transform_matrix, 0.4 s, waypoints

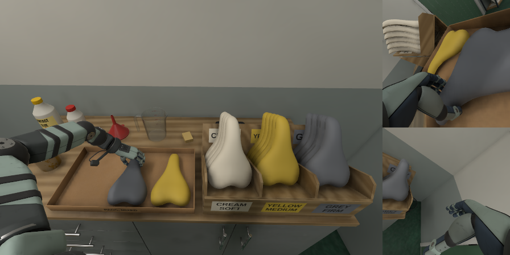R 446 -409 1342, 1 -1 -100, 91 -42 1, 81, tips 13 -10 103, 18 89 104, 3 90 105, -11 90 102. L 463 446 928, 11 2 -99, -37 93 -2, 46, tips 13 -11 105, 18 -70 105, 3 -69 105, -10 -66 102. Base. Head 23 41. Camera 131 35 1548, 69 29 -66, 39 -92 0
right matrix: 0.417 0.909 0.005 0.446 0.909 -0.417 -0.011 -0.409 -0.008 0.009 -1.000 1.342; gripper: 0.081; thumb: 0.013 -0.010 0.103; index: 0.018 0.089 0.104; middle: 0.003 0.090 0.105; ring: -0.011 0.090 0.102
left matrix: -0.921 -0.375 0.108 0.463 -0.375 0.927 0.019 0.446 -0.107 -0.023 -0.994 0.928; gripper: 0.046; thumb: 0.013 -0.011 0.105; index: 0.018 -0.070 0.105; middle: 0.003 -0.069 0.105; ring: -0.010 -0.066 0.102
base: 0.000 0.000 0.000
head: 0.400 0.716

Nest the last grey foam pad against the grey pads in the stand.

right matrix: 0.417 0.909 0.005 0.446 0.909 -0.417 -0.009 -0.410 -0.006 0.009 -1.000 1.342
left matrix: -0.921 -0.375 0.109 0.463 -0.375 0.927 0.018 0.446 -0.108 -0.024 -0.994 0.992; gripper: 0.028; thumb: 0.014 -0.032 0.101; index: 0.018 -0.056 0.104; middle: 0.003 -0.060 0.104; ring: -0.010 -0.063 0.101
